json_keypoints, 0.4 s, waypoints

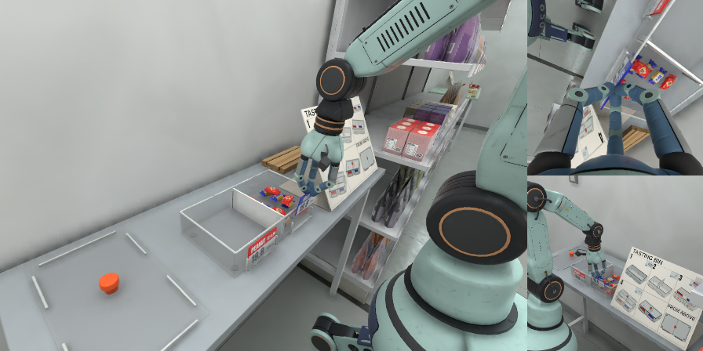R 251 -44 115, 8 -1 -100, 99 -15 8, 0, tips 0 -9 146, 6 4 145, -6 4 146. Base. Camera 104 464 413, 42 -78 -47, -85 -52 8
{"arm": {"points": [241.7, -42.5, 234.6, 241.0, -42.1, 114.2, 260.7, -45.2, 115.8], "thumb": [0.0, -9.2, 146.3], "index": [5.6, 4.4, 145.5], "middle": [-5.7, 4.3, 145.7]}, "base": [0.0, 0.0, 0.000]}

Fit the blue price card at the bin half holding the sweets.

{"arm": {"points": [243.2, -42.8, 226.7, 240.5, -42.0, 106.1, 264.3, -45.6, 108.0], "thumb": [0.0, 6.2, 137.9], "index": [-11.1, -6.8, 133.5], "middle": [10.2, -6.6, 134.2]}, "base": [-0.1, 0.1, 0.000]}
